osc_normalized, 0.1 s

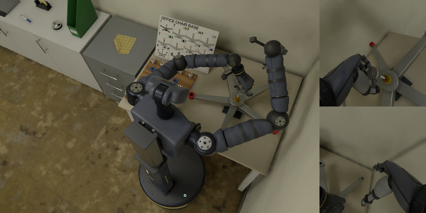R 620 -220 1175, 0 0 -100, 100 0 0, 96, tips 15 -12 123, 21 106 124, 4 106 125, -13 107 122, -28 104 102. L 500 -174 959, 0 0 -100, 8 100 0, 22, tips 17 -22 107, 16 -73 107, 6 -45 62, -10 -43 56, -22 -42 51. Base. Camera -302 -423 2300, 29 37 -88, 65 -76 -11

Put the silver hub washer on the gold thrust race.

[0.000, 0.000, 0.000, 0.000, 0.000, 0.000, -1.00, 0.000, 0.000, 0.000, 0.000, 0.000, 0.000, 0.000, 0.000, 0.000, 0.000, 0.000, 0.000, 0.000, 0.000, 0.000, -0.011, 0.017, -0.017, 0.000, 0.000, 0.000, 0.86, 0.000, 0.000, 0.000, 0.000, 0.000, 0.000, 0.000, 0.000, 0.000, 0.000, 0.000, 0.000, 0.000, 0.000, 0.000, 0.000, 0.000, 0.000]
